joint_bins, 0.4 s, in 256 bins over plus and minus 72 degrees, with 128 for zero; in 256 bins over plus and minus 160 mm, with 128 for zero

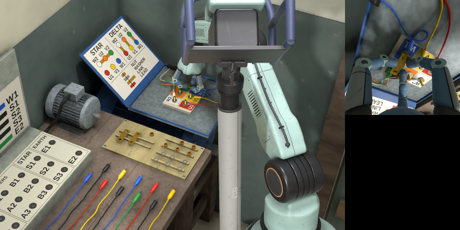R joints -2 40 70 -1 59 -131, 595 17 25, 1 -1 -100, -69 73 -1, 20, tips 0 -20 132, 14 9 132, -14 9 132. Torso joints 166. Base. Camera -847 685 1344, 68 -28 -67, -37 -93 2

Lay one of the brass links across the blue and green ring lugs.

128 128 128 128 128 128 52 128 124 128 131 131 128 125 131 128 128 128 128 128
